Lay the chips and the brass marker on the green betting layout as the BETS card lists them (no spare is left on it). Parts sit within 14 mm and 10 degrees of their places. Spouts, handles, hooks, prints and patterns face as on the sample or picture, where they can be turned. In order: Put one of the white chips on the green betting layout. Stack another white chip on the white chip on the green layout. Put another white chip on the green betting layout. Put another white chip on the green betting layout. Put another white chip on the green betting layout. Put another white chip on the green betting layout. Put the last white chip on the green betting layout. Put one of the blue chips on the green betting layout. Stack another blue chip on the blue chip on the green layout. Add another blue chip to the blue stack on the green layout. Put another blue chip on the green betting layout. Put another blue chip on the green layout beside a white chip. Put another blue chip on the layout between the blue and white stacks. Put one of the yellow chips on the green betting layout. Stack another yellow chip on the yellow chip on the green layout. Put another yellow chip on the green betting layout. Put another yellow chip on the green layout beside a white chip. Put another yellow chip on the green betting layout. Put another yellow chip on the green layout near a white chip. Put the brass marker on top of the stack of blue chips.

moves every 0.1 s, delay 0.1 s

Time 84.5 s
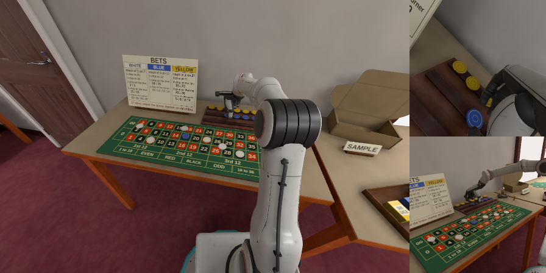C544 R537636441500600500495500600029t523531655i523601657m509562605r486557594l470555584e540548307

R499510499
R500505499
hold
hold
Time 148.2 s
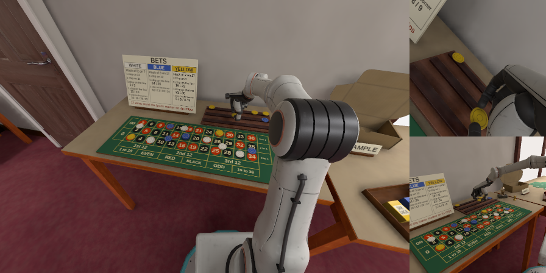C544 R543630426500600501490499599018t524539654i524593657m509563593r486559583l470558575e542541295

R462499460
R461499460
R461500459
R461500459
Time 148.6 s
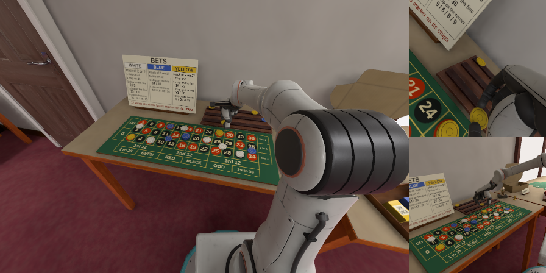C544 R526630409500600501490499599018t524539654i524593657m509563593r486559583l470558575e538535278

R461499460
R461499460
R461500460
R464502462
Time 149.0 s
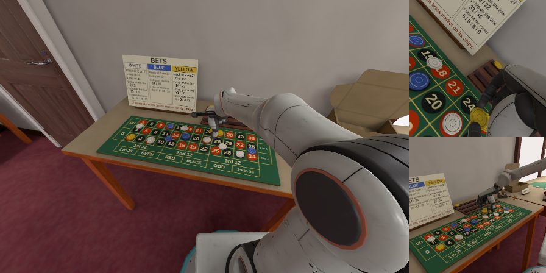C544 R509630392501600502490499599018t524539654i524593657m509563593r486559583l470558575e537533264

R466505465
R471510470
R477513477
R485516485
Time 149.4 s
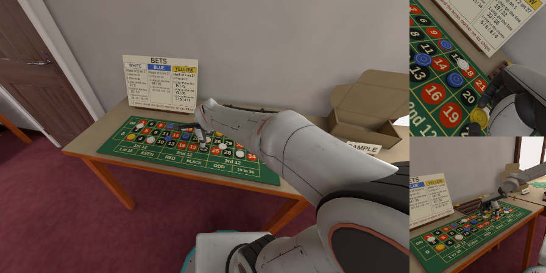C544 R496634378501600501490499599018t524539654i524593657m509563593r486559583l470558575e540533255

R492516492
R497512497499500501500
R500507499
R500503500
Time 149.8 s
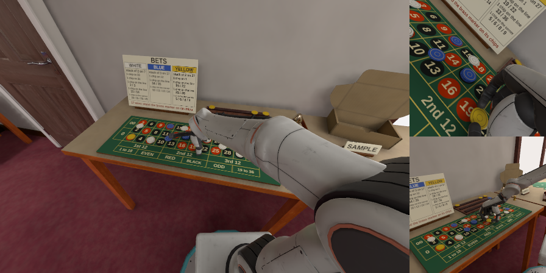C544 R492640374500600500490500600018t524539654i524593657m509563593r486559583l470558575e540533255

R501501500
hold
hold
hold
hold
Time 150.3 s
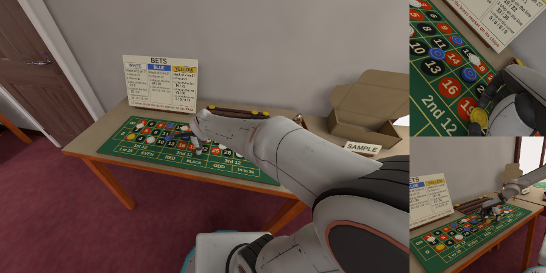C544 R492640374500600500490500599018t524539654i524593657m509563593r486559583l470558575e540533256

hold
R501500500
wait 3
R501500500t500502500i500498500
Rt500501500i500499500
Rt500499500i500501500
R501498499t500498500i500502500
R501494499t500497500i500503500
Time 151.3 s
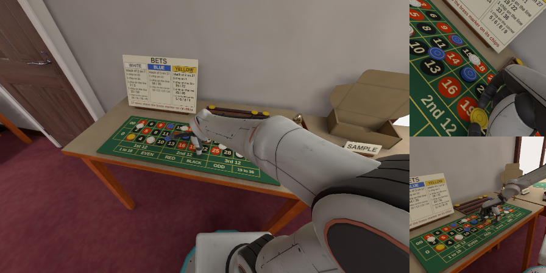C544 R492640375500600500490500599018t524538655i524593657m509563593r486559583l470558575e539533256

R502489501t500497500i500504500m500500501r500500501l500500501
R508483506t499494501i499507500m500499505r500499503l500499502
R515480512t499496500m500499508r500500505l500499502
R525482520m500500508r500500505l500499502
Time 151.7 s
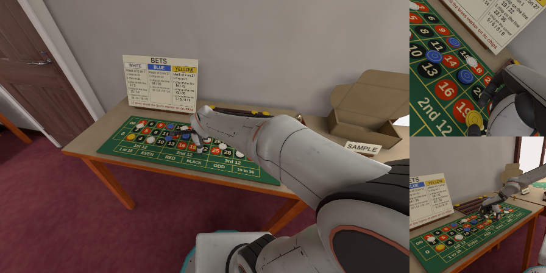C544 R494636376500600500490500600025t524534655i524598657m509562595r486559584l469558576e540533255

R533487527m500500506r499500505l500500502
R540493532m500500504l500500502
R542497534r500500503l501500502
R543498535r500500503l501500502
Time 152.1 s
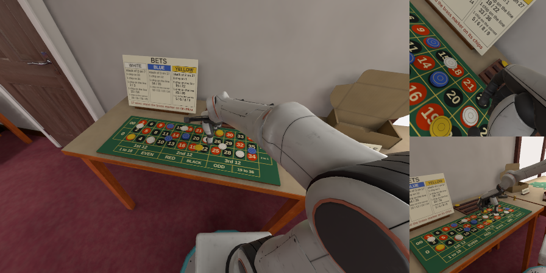C544 R507631387500600500490500599029t523532655i523602657m509562604r485559590l469557579e538533259

R543499535m500500501l500500502
R543499535r500499502l500500502
R542500534l500500502
R543499534r500499501l501500502
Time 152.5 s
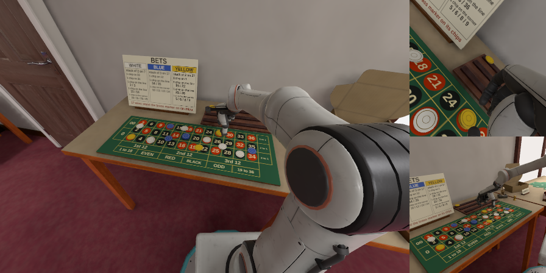C544 R525630402499600499490501599029t523532655i523602657m509562605r486558593l469557582e538534271

R543499535
R543499535l501499501
R542500534
R542499534l500499501
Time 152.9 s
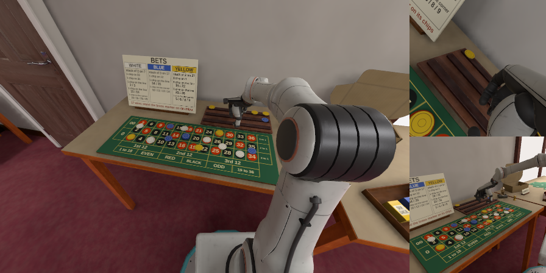C544 R544630417499600499490501599029t523532655i523602657m509562606r486557594l470556584e541538286

R542499535
R542499534
R542500533
R540501533l501500500
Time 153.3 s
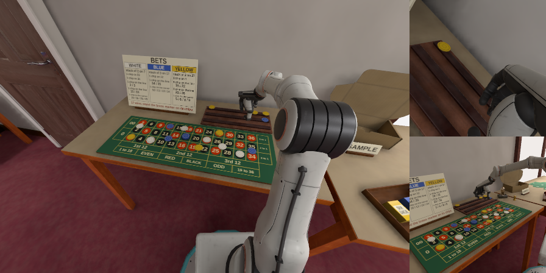C544 R562630432499600499490501599029t523532655i523602657m509562606r486557594l469555584e548545301

R536502530
R531505525
R524507519
R513509511501501499500
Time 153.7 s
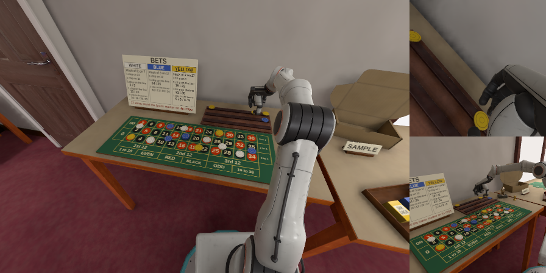C544 R578632445499600499490501599029t523532655i523602657m509562606r486557594l470556584e556556315

R505509505
R500505501501500499500
hold
hold
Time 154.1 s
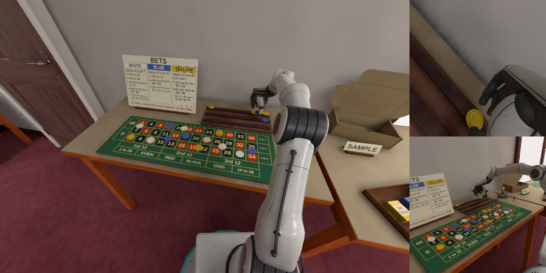C544 R582636448500600499490501600029t523532655i523602657m509562606r486557594l470556584e558560318

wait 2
R500499499
hold
R499499499
hold
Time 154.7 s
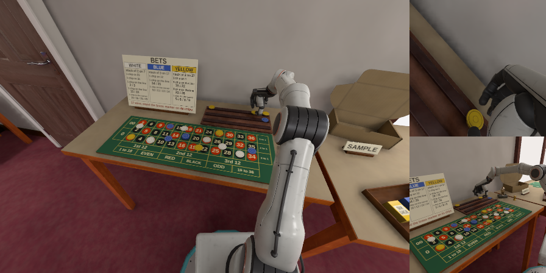C544 R582636448500600500490500599029t523532655i523602657m509562606r486557594l470556584e558560318

hold
hold
R500504498
R500509498
R500509498
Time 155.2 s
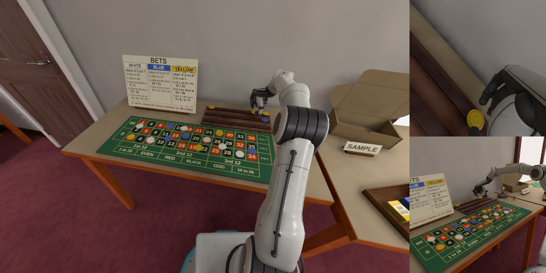C544 R582636448500600500490500599029t523532655i523602657m509562606r486557594l470556584e558559318

R500506499
hold
hold
hold
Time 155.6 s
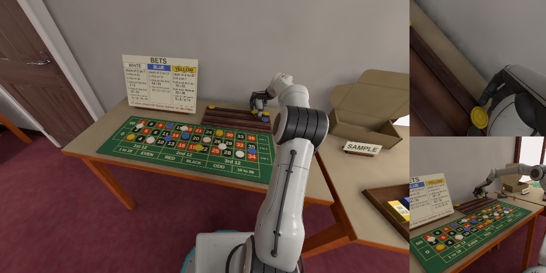C544 R582640448500600500490500599029t523532655i523602657m509562606r486557594l470556584e558560318

hold
R500499499t501506500i500497500
Rt501508500i501492500
Ri501489500
Ri501494500
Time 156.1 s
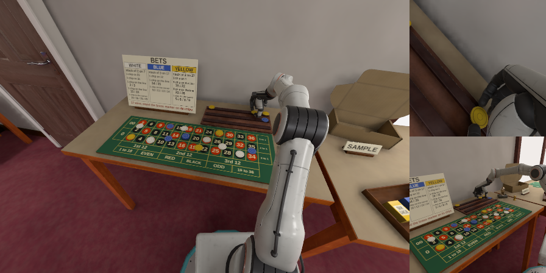C544 R582640448500600500490500599020t524538655i524596657m509562606r486557594l470556584e558560318

Rt500498500i500499499
Rt500501499i500498498m500500497r500500497l500500498
Rm500499495r500500496l501500496
R500498499t500504499i500497499r500500496
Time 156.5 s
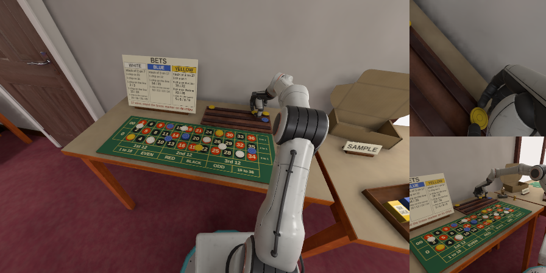C544 R582640448500600500490500599019t524537655i524594656m509562604r486557593l470556583e558560318

Rm500500495r500500496l501501496
R500497499i500497499m500500495r500500496l501501496
R500496499r500501496
R499491498m500500496r500501496l500501497
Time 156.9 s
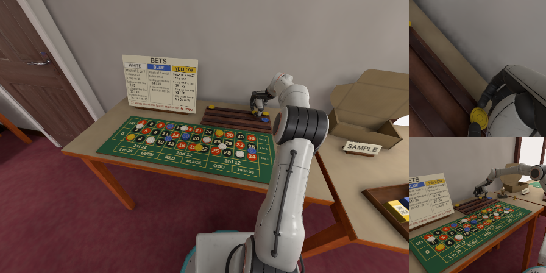C544 R582639448500600500490500599017t524538655i524593656m509561597r486557587l470557578e558560318

R498488496m500501497
R494484488r500501497l500501498
R490484478
R485485467i500497500m500501499r499502498
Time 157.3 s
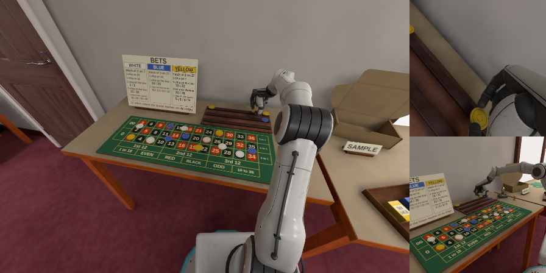C544 R580634445500600500490500600018t524539655i524593656m509562594r486558583l470558575e557557315

R481490458
R478495452
R477498449t501504499i501496499
R476500447
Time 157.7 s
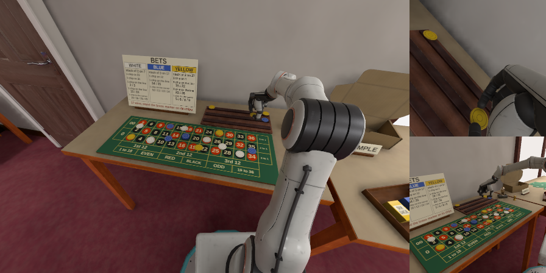C544 R572630427500600501490499600018t524538655i524593657m509563593r486559582l469558575e551544299

R477500448
R478502451
R479505454
R482510461
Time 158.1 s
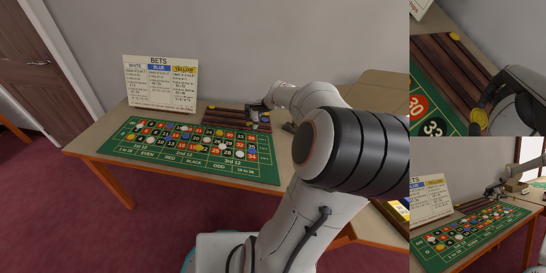C544 R562631405500600501490499600018t524538655i525593657m509563593r486559582l469558575e544536279

R486513469
R491516480
R496516489
R498513495
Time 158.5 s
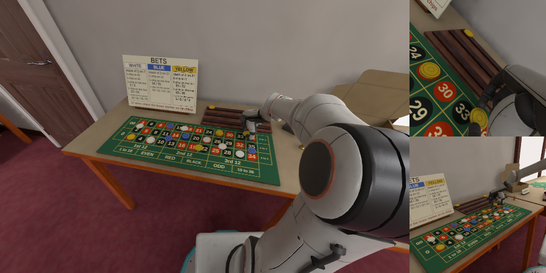C544 R556637394500600501490499600018t525538655i525593657m509563593r486559582l469558575e541534268

R500508498
R500503500
hold
hold
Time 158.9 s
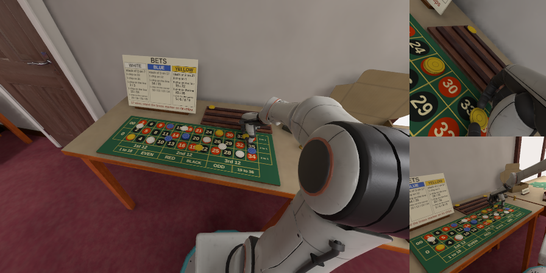C544 R556640393500600500490500600018t525538655i525593657m509563593r486559582l469558575e541534269

hold
R500500499t500502499i500498499
Rt500501500i500499500l500500501
Rt500499500i500501500l500500501
R500498500t500498500i500502500l501500500
R500493500t500497500i500503500l501500500
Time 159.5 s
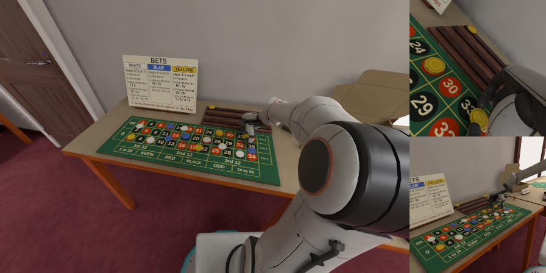C544 R556640393500600500490500600019t524538655i524593657m509563593r485560582l469558575e541534269

R499488501t500496500i500503500
R495483508t499494502i499507500m500499505r500499503l501498503
R490481516t499496500m500499508l501498505
R483483527m500500508r501496505l500499505
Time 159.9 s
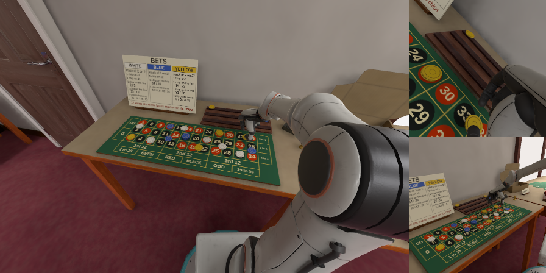C544 R554635396500600500490500600027t524532656i524599657m509562596r486559584l469557577e541534269

R477488537m500500507r501497505l500500504
R473493544r500498504
R471496546m500500503r500500503l501500502
R470498547r500500502l501500502
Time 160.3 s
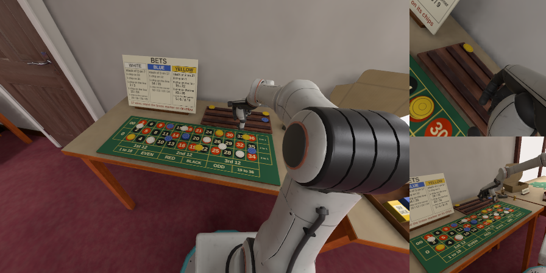C544 R545630412500600499490501599029t523531655i523602657m509562604r486556590l469556582e541536280

R470499547r500501502
R470499547r500501502l500499502
R470499548
R471499547r500501502
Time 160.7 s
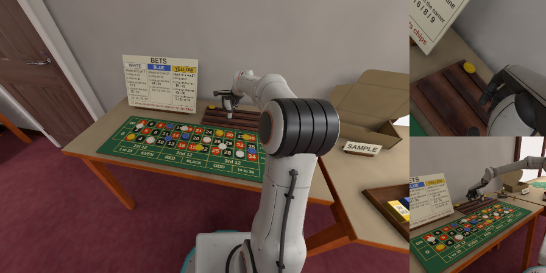C544 R532630433501600498490502599029t523531655i523602657m509562605r486556592l470556584e539543298

R471499547
R472501545
R474503542
R480505534
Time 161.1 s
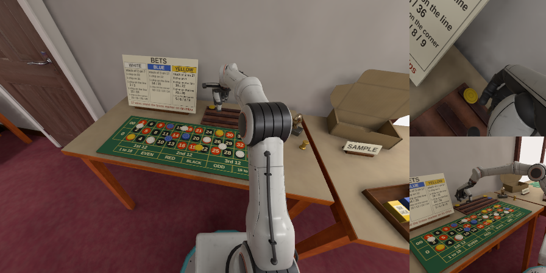C544 R519631453501600498490502599029t523531655i523602657m509562605r486557594l469555585e535555317

R484507527
R491509516
R496509507502500501500
R500505502
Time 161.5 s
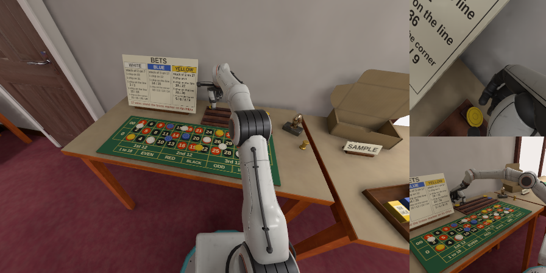C544 R513635463501600499490501599029t523531655i523602657m509562605r486557594l469555585e531568328

hold
hold
hold
hold
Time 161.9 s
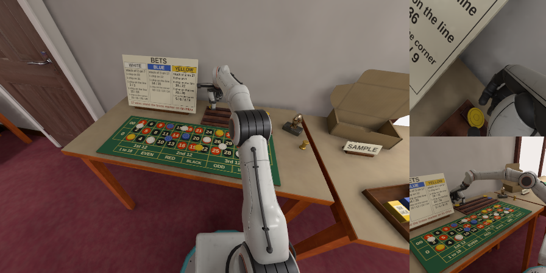C544 R513636464500600500490500600029t523531655i523602657m509562605r486557594l469555585e531568328

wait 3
R501499499
hold
hold
R500504500
R500508500
R500509500
R501504499
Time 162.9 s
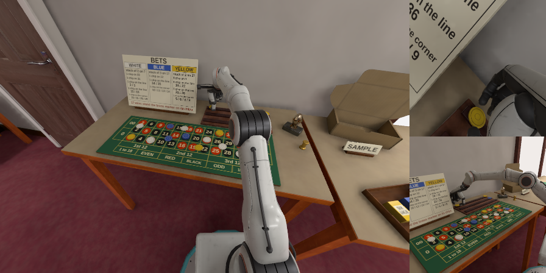C544 R513638464500600500490500600029t523531655i523602657m509562605r486557594l469555585e531568328

R501501497
R501499495
hold
hold
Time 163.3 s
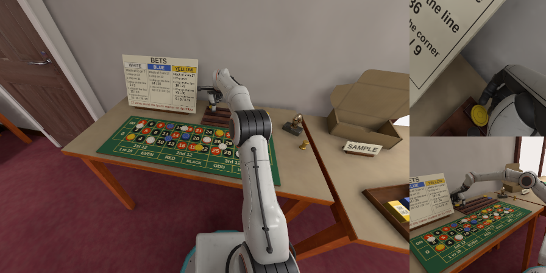C544 R514639463500600500490500599029t523531655i523602657m509562605r486557594l469555585e531567327

hold
Rt500505499i500495499
Rt501511499i501489499
Rt500502500i500498499r500500499
Rt500503500i500497499m500500496r500500496l501501497
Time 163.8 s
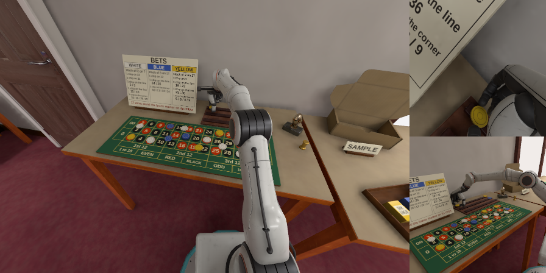C544 R513639463500600500490500600022t524536654i524597657m509562605r486557594l469555585e531567327

Rt500498500m500499500r499500500l501500500
Rt501502499i501495499m500500498r499500498l501500498
Rm500500496r500501496l500501497
Rm500500495r500500496l501500496
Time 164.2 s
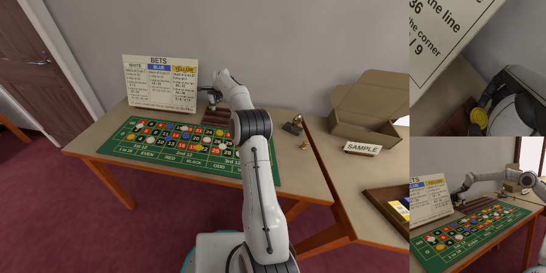C544 R513639463500600500490500600019t524537654i524594656m509561604r486557592l470555583e531567327

Rt500502500i500497500m500500495r500500496l501501496
Rm500500496r500501496l500501497
Rt499503500m500501496l500501497
Rt500504499i501496499r500501497l500501498
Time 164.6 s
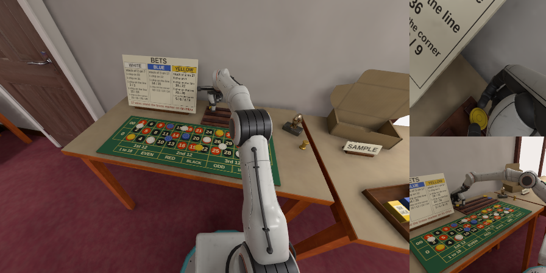C544 R513639463500600500490500600019t524537654i524593656m509562597r486557587l470557578e531567327

Rm500501498r499502498
R501499499
R501498499m500500499r500501499l501500499
R501497499m500500499
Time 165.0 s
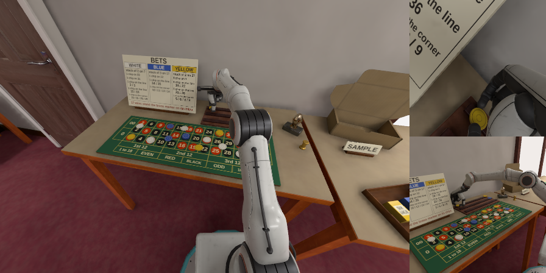C544 R514639463500600500490500600019t524537655i525593656m509563594r486559584l469558576e531567327

R500496499
R500494498
R500490497
R499487491
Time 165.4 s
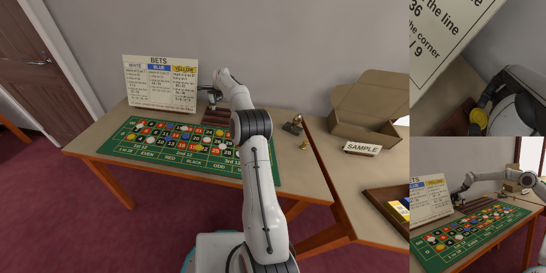C544 R513638463500600500490500600019t524538655i525593657m509563593r486559583l470558575e531567327

R497485481
R494486469
R491488460
R487491453
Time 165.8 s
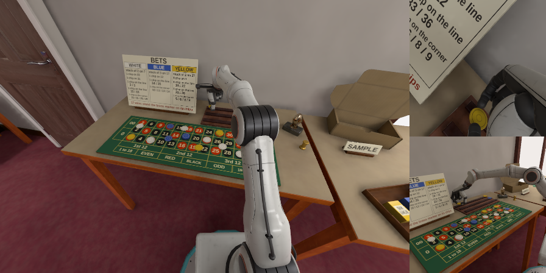C544 R512633456500600501490499600019t524538655i525593657m509563593r486559583l470558575e531559320

R484494449
R479497448
R476499449
R471500453
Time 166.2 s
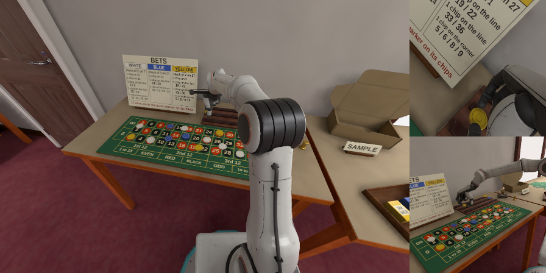C544 R505630435500600502490498600019t524538655i525593657m509563593r486559583l470558575e530545301

R466500456
R461500461
R457500466
R453499472
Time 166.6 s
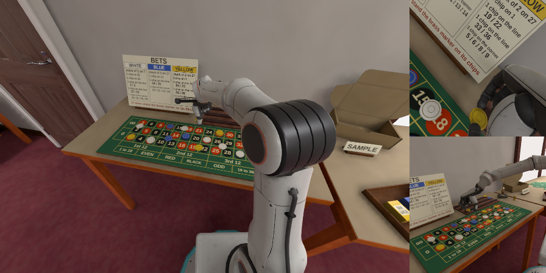C544 R490630416500600502490498600019t524538655i525593657m509563593r486559583l470558575e529539288

R450499479
R446499486
R446500493
R445500498
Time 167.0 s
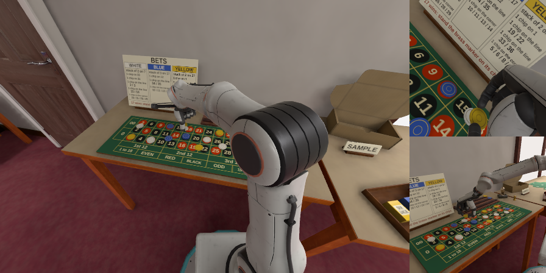C544 R468630407501600501490499600019t524538655i525593657m509563593r486559583l470558575e523539286

R446500502
R448502506
R451504509
R458507510
